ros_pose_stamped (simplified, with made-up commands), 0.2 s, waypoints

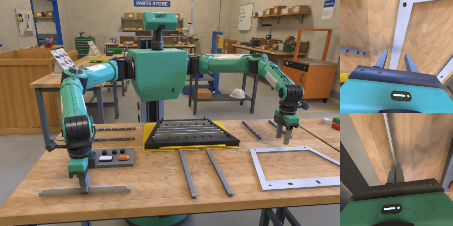R 769 -479 21, 0 0 -100, -96 27 0, 3. L 757 349 53, 0 0 -100, 97 -25 0, 50. Base. Camera 1454 -451 509, -88 34 -34, 35 94 1
right_pose: {position: {x: 0.7694, y: -0.4791, z: 0.0215}, orientation: {x: 0.605, y: -0.796, z: 0.001, w: 0.000}}
right_gripper: {position: 0.0028}
left_pose: {position: {x: 0.7569, y: 0.3495, z: 0.0533}, orientation: {x: -0.789, y: -0.614, z: -0.001, w: 0.002}}
left_gripper: {position: 0.0500}
base: {forward: 0.0000, left: 0.0000, turn_left: 0.000}

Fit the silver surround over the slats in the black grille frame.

right_pose: {position: {x: 0.7674, y: -0.4756, z: 0.0533}, orientation: {x: 0.601, y: -0.799, z: 0.002, w: 0.000}}
right_gripper: {position: 0.0000}
left_pose: {position: {x: 0.7568, y: 0.3491, z: 0.0533}, orientation: {x: -0.789, y: -0.614, z: -0.001, w: 0.002}}
